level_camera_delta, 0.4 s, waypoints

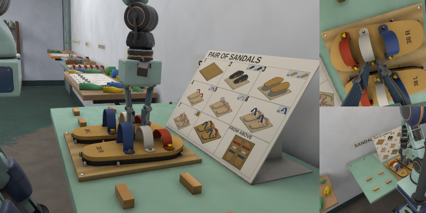R -46 230 689, 0 100 0, -91 0 -41, 22. Base. Camera 283, 1 23 97, 100 -5 0

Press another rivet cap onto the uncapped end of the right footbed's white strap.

R499486500500500500500 B500500500
